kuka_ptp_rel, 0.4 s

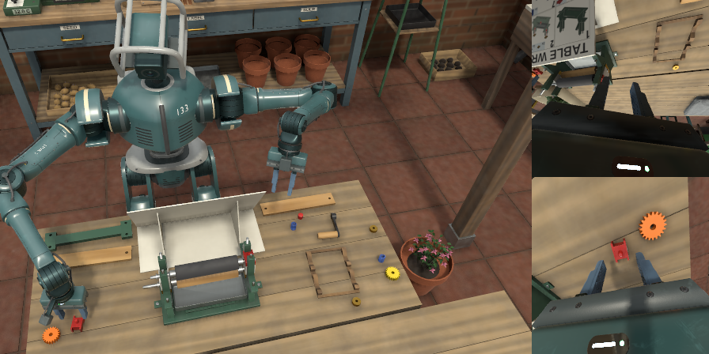R joints 87 47 -105 73 -87 73 37, 540 -335 68, 0 0 -100, -19 -98 0, 54. L joints 112 83 -88 124 -81 84 15, 398 314 309, 36 -19 -91, 46 89 -1, 37. Torso joints 407. Base. Camera 1301 -16 1372, -66 20 -73, 24 97 5

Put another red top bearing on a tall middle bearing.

R: PTP_REL {A1 -0.11, A2 -0.13, A3 -0.02, A4 -0.12, A5 -0.03, A6 -0.10, A7 0.02}
L: PTP_REL {A1 0.16, A2 3.12, A3 0.84, A4 0.51, A5 1.67, A6 0.33, A7 -4.34}
